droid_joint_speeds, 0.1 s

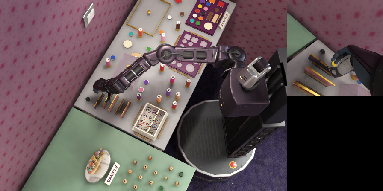R joints 97 10 -122 49 -103 60 -100, 695 -112 71, 0 0 -100, 86 -50 0, 17, tips 12 25 104, 20 54 105, 5 54 105, -8 34 55, -18 33 50. Torso joints 547. Base. Camera 540 567 1801, -3 -35 -94, -100 5 2

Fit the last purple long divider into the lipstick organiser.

[-0.18, -0.13, -0.01, -0.24, -0.03, -0.09, -0.02, 0.79, 0.000, 0.000, 0.000, 0.000, 0.000, 0.000, 0.000, 0.000, 0.000, 0.000, 0.000, 0.000, 0.000, 0.000, 0.000, 0.001, 0.000, 0.000, 0.00]
